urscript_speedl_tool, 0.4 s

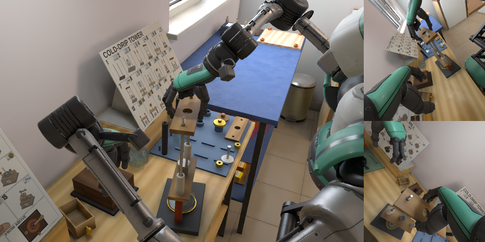R 31 435 692, 2 100 6, -99 1 15, 52, tips 15 13 124, 24 80 125, 6 80 125, -10 42 56, -22 42 51. L -117 465 493, 0 100 0, -19 0 -98, 66, tips 15 -6 124, 24 -86 125, 6 -87 126, -10 -40 66, -21 -39 60. Base. Camera 1565, 2 55 83, 100 -4 0

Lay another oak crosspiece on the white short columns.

speedl(in_tool([0.008, 0.002, 0.125, 0.00, 0.00, 0.00]), a=5) # right
rq_move(155) # right
set_thumb([0.000, 0.000, 0.000]) # right
set_index([0.000, 0.000, 0.000]) # right
set_middle([0.000, 0.000, 0.000]) # right
set_ring([0.000, 0.000, 0.000]) # right
set_little([0.000, 0.000, 0.000]) # right
speedl(in_tool([0.000, 0.000, 0.000, 0.00, 0.00, 0.00]), a=5) # left
rq_move(81) # left
set_thumb([0.000, 0.000, 0.000]) # left
set_index([0.000, 0.000, 0.000]) # left
set_middle([0.000, 0.000, 0.000]) # left
set_ring([0.000, 0.000, 0.000]) # left
set_little([0.000, 0.000, 0.000]) # left
set_base([0.000, 0.000, 0.000])
